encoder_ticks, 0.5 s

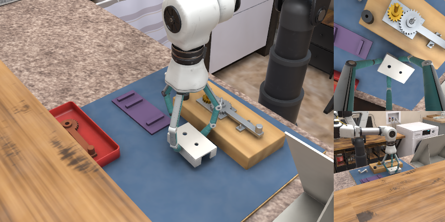R joints 79 12 -96 97 77 -84 -1, 518 99 48, 1 0 -100, 3 100 0, 58, tips 0 -30 198, 33 18 199, -34 18 199. Torso joints 488. Camera 927 555 636, -47 -60 -64, -78 63 -1
2946,2179,958,3157,2929,1097,2036,58,0,-30,198,33,18,199,-34,18,199,488

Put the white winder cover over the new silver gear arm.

3007,2293,992,3466,2984,1034,2219,43,0,-28,198,13,16,195,-13,15,195,488
